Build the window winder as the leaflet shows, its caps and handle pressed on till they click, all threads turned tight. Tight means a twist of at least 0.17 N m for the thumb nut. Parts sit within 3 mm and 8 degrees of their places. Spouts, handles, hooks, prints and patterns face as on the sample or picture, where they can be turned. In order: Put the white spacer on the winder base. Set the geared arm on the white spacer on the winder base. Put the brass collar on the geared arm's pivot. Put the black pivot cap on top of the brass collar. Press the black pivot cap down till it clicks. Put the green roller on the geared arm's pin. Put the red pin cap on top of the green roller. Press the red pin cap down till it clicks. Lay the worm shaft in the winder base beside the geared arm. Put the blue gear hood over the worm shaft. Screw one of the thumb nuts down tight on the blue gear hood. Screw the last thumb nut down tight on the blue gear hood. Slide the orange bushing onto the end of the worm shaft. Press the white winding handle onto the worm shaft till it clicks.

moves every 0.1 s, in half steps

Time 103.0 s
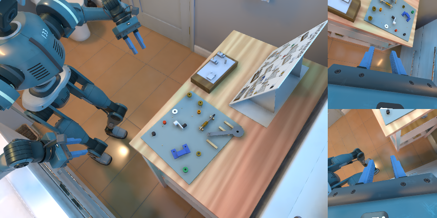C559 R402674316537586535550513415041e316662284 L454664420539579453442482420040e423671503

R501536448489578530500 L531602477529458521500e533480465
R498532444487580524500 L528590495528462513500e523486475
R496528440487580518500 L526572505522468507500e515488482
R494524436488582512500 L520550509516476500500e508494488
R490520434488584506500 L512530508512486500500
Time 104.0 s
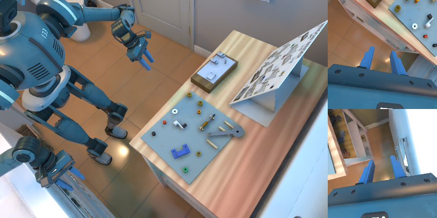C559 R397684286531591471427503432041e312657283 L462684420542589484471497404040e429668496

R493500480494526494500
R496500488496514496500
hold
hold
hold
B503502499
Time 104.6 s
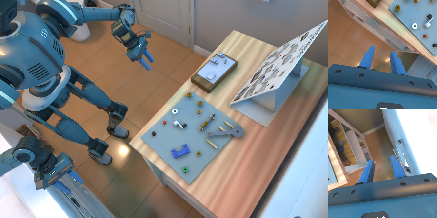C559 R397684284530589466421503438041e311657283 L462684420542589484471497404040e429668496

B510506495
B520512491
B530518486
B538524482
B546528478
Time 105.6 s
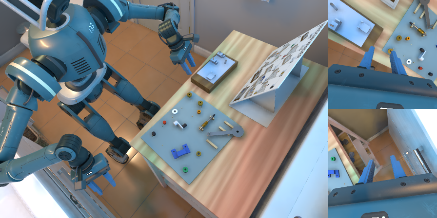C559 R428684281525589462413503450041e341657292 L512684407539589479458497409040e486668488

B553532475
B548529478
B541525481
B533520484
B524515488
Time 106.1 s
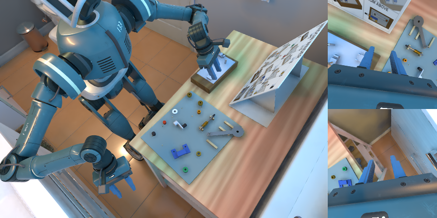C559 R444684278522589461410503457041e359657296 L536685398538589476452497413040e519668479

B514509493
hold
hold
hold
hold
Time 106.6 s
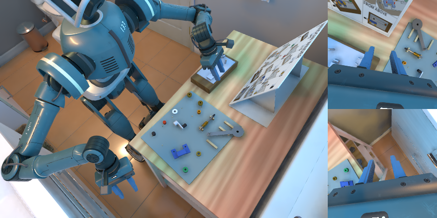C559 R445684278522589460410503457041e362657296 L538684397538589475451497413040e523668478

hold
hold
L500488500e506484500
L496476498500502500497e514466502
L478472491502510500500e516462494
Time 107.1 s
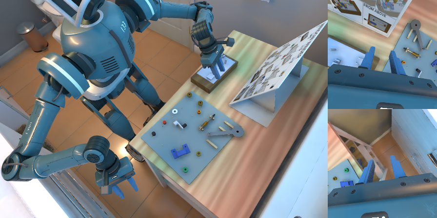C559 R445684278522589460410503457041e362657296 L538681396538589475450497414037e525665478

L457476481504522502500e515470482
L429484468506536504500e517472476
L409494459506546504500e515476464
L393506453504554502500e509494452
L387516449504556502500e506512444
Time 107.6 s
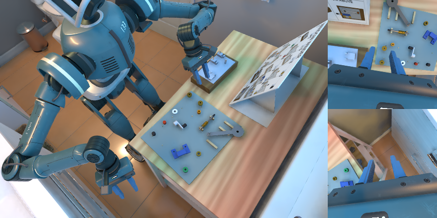C559 R445684278522589460410503457041e362657296 L516680387525591467421499438037e529659470

L390530445502556502500
L396540443500556500500
L401558451498552500500
L409570463496544500500
L431578478496532500500
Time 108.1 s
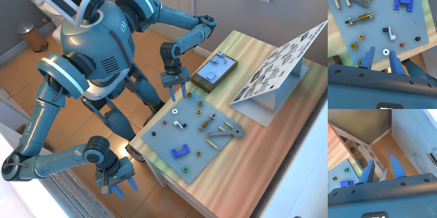C559 R445684278522589460410503457041e362657296 L491694374509591459402500479037e526667456

L454578491496522498500
L476562497
L490542500498504500500
L498520500
hold
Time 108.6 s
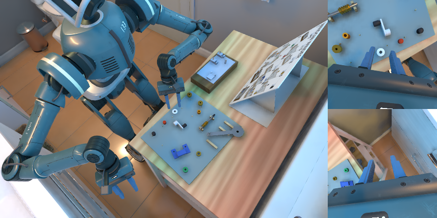C559 R445684278522589460410503457041e362657296 L486706373507590457401501486037e523675458

hold
hold
L502508498
L502520498
L500532500
L500538500502500502500
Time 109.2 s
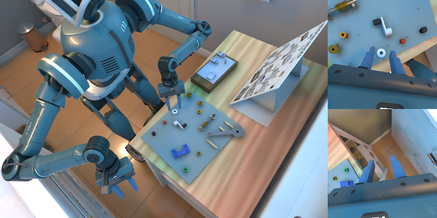C559 R445684278522589460410503457041e362657296 L486710373506590458401500486037e522676459

L498538500
L500532500
L500526500
L500520500
L500512500
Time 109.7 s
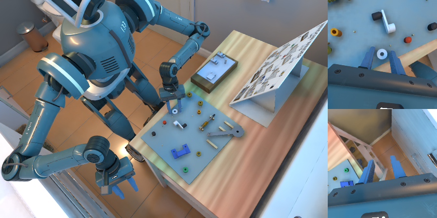C559 R445684278522589460410503457041e362657296 L486718373506591458401500486037e520679461

hold
hold
L500500500500500500463
hold
hold
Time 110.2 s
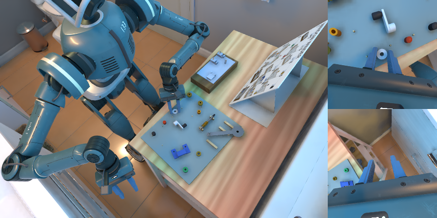C559 R445684278522589460410503457041e362657296 L486718373506591458401500486025e520679461

hold
hold
hold
L500486500
L502468502500498500500
L514446510500492500500
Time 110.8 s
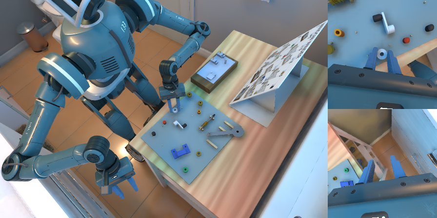C559 R445684278522589460410503457041e362657296 L487713373506591458401500485025e520678460

L533432521504484502500
L567432530506472504500
L593440541508460504500
L606454557508452502500
L608464573508450502500e510454574
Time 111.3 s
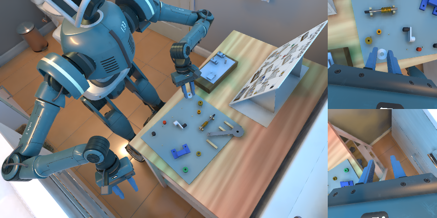C559 R445684278522589460410503457041e362657296 L507698385515593466411498454025e525669468

L604474585508448502500
L599480591506448500500
L593488599504448498500
L589492605502446496500
L581496606500446496500
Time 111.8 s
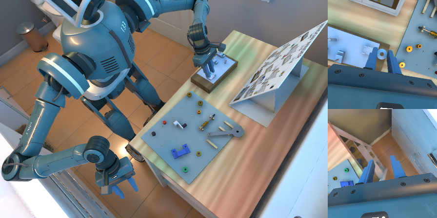C559 R445684278522589460410503457041e362657296 L532694410529594480442500418025e522658493

L575502604500446494500
L571506596500450492500
L570510584498456492500
L564516570496462494500
L558520558496466494500
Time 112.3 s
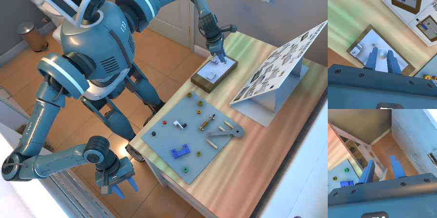C559 R445684278522589460410503457041e362657296 L550696433539591492479500402025e513649510

L541522539498478494500
L521520521500488496500
L508514508
hold
hold
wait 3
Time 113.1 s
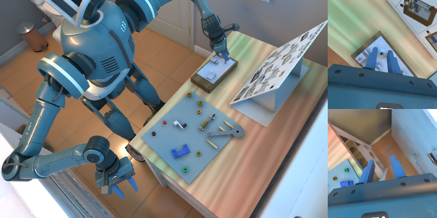C559 R445684278522589460410503457041e362657296 L554700437542591495488500401025e511648512

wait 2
L498502500498500500500
L500506500
L500510500498498500500
L500512500
L500514500
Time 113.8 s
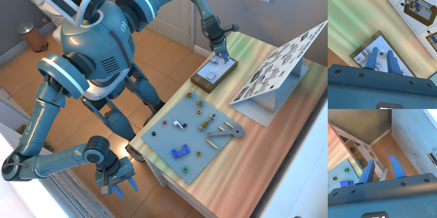C559 R445684278522589460410503457041e362657296 L554701437542590494488499401025e511648513

L500512500
L500512500
L500512500
L500512500
L500512500
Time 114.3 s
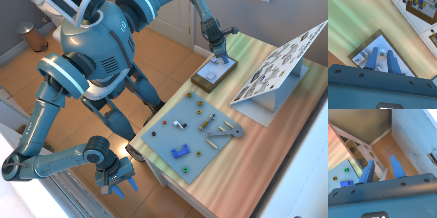C559 R445684278522589460410503457041e362657296 L554705437542590494488499401025e511649512

L500512500
L500512500
L500512500
L500512500
L500512500
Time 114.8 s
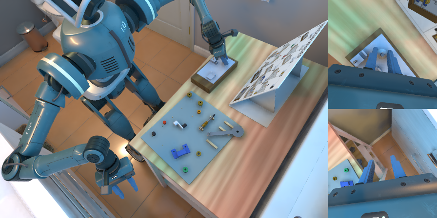C559 R445684278522589460410503457041e362657296 L554708437542590494488499401025e511650512

L500510500
hold
hold
L498502500500500502510
L498502500500500502509
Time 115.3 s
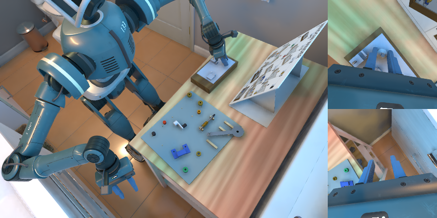C559 R445684278522589460410503457041e362657296 L554709437542591494488499401030e511650512

L500500500
hold
hold
L502490500
L500476498
L496458490
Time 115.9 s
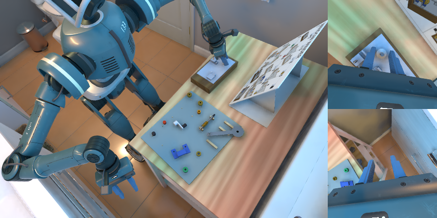C559 R445684278522589460410503457041e362657296 L554706437542591494488499401034e511650512

L491446476500500500495
L480446443500498500500e533520453
L467454409500494500500e552542415
L463468385500494500500e559554382
L468480375502492500500
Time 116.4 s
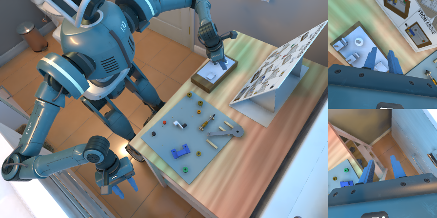C559 R445684278522589460410503457041e362657296 L547695416541591495492498400029e520657496

L472490373502492500500
L476496369500494500500e538506359
L480502369500494498500e532474369
L488504370500494498500e520464369
L492510370498494500500e504476372
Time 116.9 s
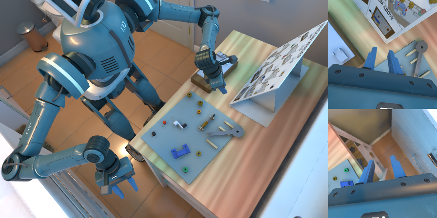C559 R445684278522589460410503457041e362657296 L542694382542591499499500400029e530658459

L496516370498494500500
L500524370498496500500
L504532372498496500500
L505542384498496500500
L507550402
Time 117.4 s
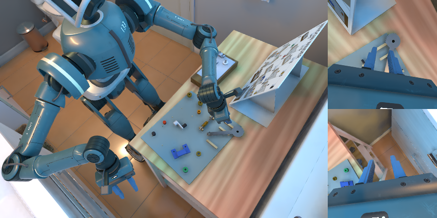C559 R445684278522589460410503457041e362657296 L542702350542591501504500400029e522657427

L506550434498498500500
L503544466
L502528488
L502512498
hold
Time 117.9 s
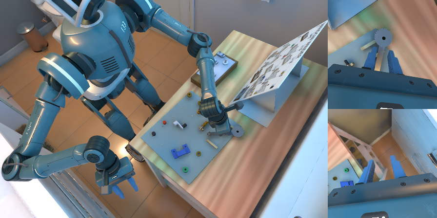C559 R445684278522589460410503457041e362657296 L543709343542591501504499400029e516659418

hold
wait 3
L500502500
hold
hold
hold
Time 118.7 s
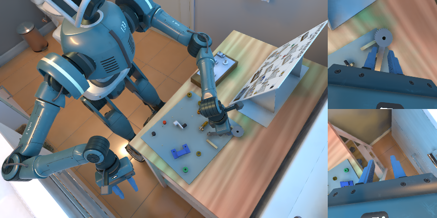C559 R445684278522589460410503457041e362657296 L543710343542591501504499400029e516659418

L500508500
L498518502502500498500
L498526502
L498528500
L500526498
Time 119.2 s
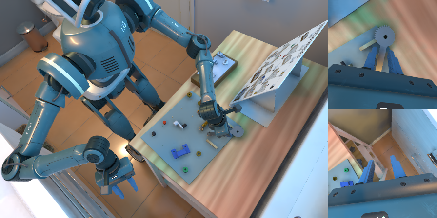C559 R445684278522589460410503457041e362657296 L543715344543590502504500400029e515661418

L500520500
L500512500
hold
hold
L500500500500500500472
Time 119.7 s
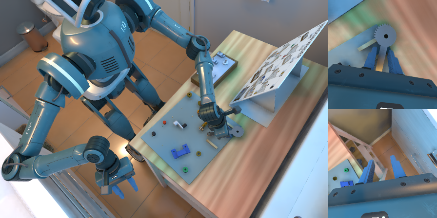C559 R445684278522589460410503457041e362657296 L543717344543590501504500400029e515662418

hold
L498500500
hold
hold
hold
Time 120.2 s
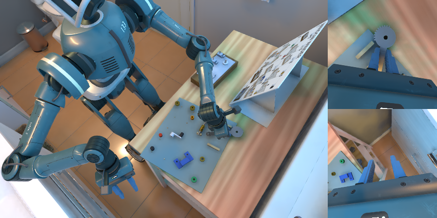C559 R445684278522589460410503457041e362657296 L543717343543590501504499400016e515662418

L500502502500500500500
L500496502
L500482502
L502460500
L502442498
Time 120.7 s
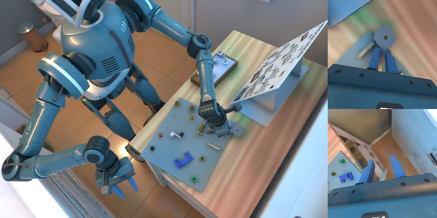C559 R445684278522589460410503457041e362657296 L543712344543590501504499400016e516661418

L502424506500498500500
L501404518500494500500
L503392540500490502500
L502392566500484502500
L505404592500476502500e546434569
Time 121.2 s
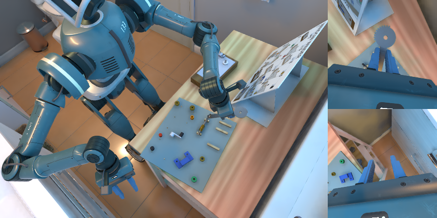C559 R445684278522589460410503457041e362657296 L543689352542591503511499401016e522651424

L507420612500472504500e549416589
L506440628502468504500e543412601
L504460636502466504500e529418609
Re500498500 L506474640502464502500e519420617
L506494644502462502500e507434620
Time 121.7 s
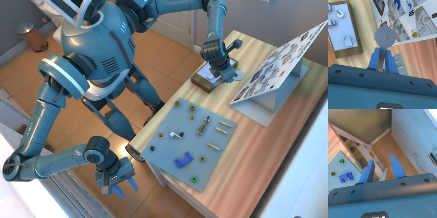C559 R445684278522589461410503457041e362658296 L545674387538591515540499408016e531630451

L504506642502462500500e499458616
L504526642502464500500e495500618
L504544634502466500500e489520610
L504566624502468498500
L501582602502474498500
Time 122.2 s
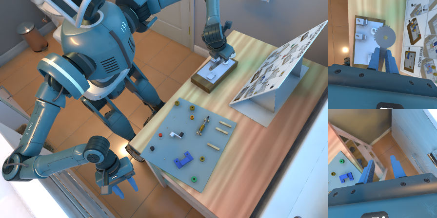C559 R445684278522589461410503457041e362657296 L546685422533591527566498425016e529629480

L500592574502482498500
L501584546502488500500
L499562520
L500534506
hold
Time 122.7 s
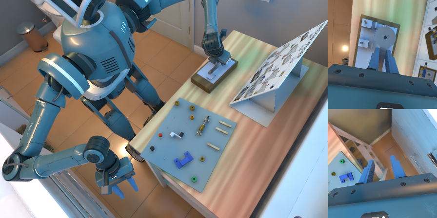C559 R445684278522589460410503457041e362657296 L546701430531590530571499430016e527636487

L500502500
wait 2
L500500500
L502504500
L504506502
L504508502
L502508502498500500500
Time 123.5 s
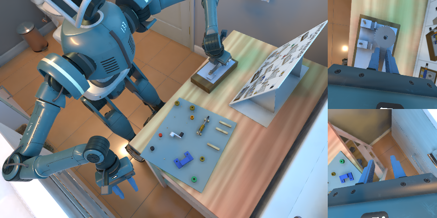C559 R445684278522589460410503457041e362657296 L546702430531590530571499429016e527637487

L500510500
L500510500
L500512500
L500512500
L500512500
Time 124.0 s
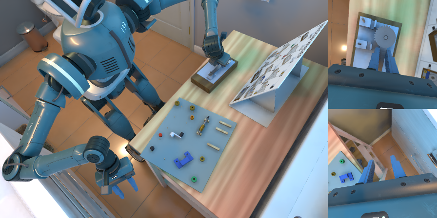C559 R445684278522589460410503457041e362657296 L546705431531591529571498430016e527638488

L500510498
L500510498
L500512500
L500512500
hold
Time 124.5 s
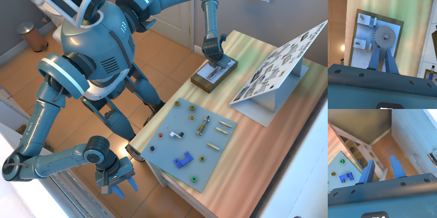C559 R445684278522589460410503457041e362657296 L547708430531591529571498430016e528639487

hold
L500502500500500502500
hold
L500502500500500502510
L500502500498500502509
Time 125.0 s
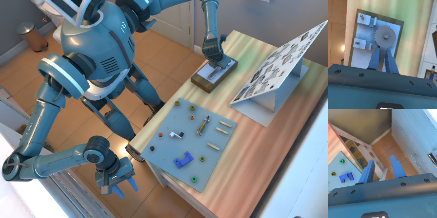C559 R445684278522589460410503457041e362657296 L546708430531590530571499430017e528639487

hold
L500500502500500500500
L500498500
L500488500e500490502
L500474498e500486502
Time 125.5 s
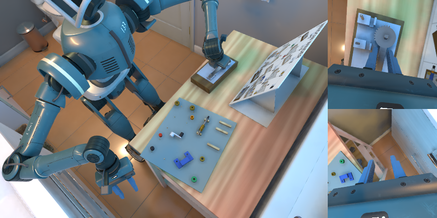C559 R445684278522589460410503457041e362657296 L546708430530591529571499430025e528639487

L495466482498510504500e504484494
L487466458498520508508e507484480
L476470427498536510500
L469478403496548514500
L461486383494560516500
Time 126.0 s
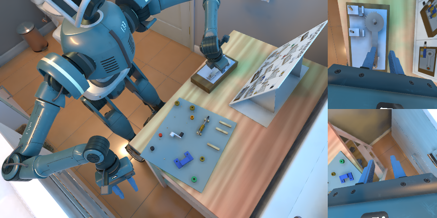C559 R445684278522589460410503457041e362657296 L542700417529593520552502415033e530635479

L458490371494566514500
L456494365494570512500e511492406
L454496363492570508500
L454498365490570506500
L454502365490570502500
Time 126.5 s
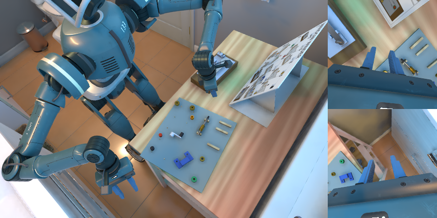C559 R445684278522589460410503457041e362657296 L530698382526597497493499400033e532635456

L456504365490570498500
L456508363488570494500
L456510365488570492500e478506413
L456512365488570488500
L456518369486566486500
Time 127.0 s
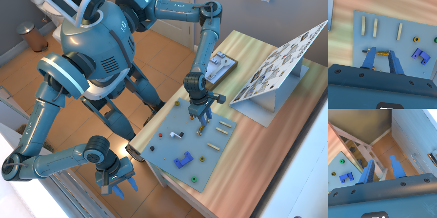C559 R445684278522589460410503457041e362657296 L519700346522594474435494424033e527637432

L458524377486562484500
L465528397488552484500
L472532419490542486500
L484534448492526490500
L495530472496514494500
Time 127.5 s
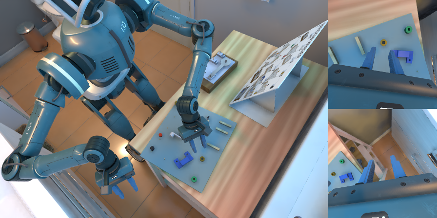C559 R445684278522589460410503457041e362657296 L509707322518589457409499459033e518644416

L500520490
L502508498498502498500
hold
hold
hold
